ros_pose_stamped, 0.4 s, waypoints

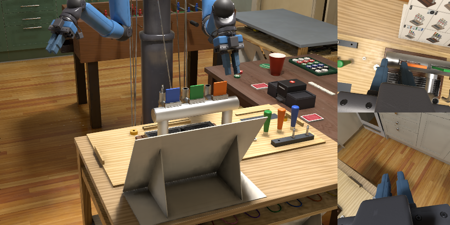R 392 -478 341, 63 -44 -64, -58 -81 0, 16. L 669 155 317, 43 8 -90, 21 -98 1, 24. Base. Camera 2126 -322 838, -90 15 -41, 17 99 1
right_pose: {position: {x: 0.3915, y: -0.4781, z: 0.3413}, orientation: {x: 0.863, y: -0.276, z: 0.404, w: 0.129}}
right_gripper: {position: 0.0155}
left_pose: {position: {x: 0.6691, y: 0.1549, z: 0.3172}, orientation: {x: -0.970, y: -0.103, z: -0.222, w: 0.018}}
left_gripper: {position: 0.0235}
base: {forward: 0.0000, left: 0.0000, turn_left: 0.000}

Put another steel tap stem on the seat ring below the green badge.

right_pose: {position: {x: 0.3917, y: -0.4781, z: 0.3413}, orientation: {x: 0.863, y: -0.276, z: 0.404, w: 0.129}}
left_pose: {position: {x: 0.6577, y: 0.2798, z: 0.2432}, orientation: {x: -0.970, y: -0.106, z: -0.216, w: 0.022}}
base: {forward: -0.0001, left: 0.0002, turn_left: 0.000}
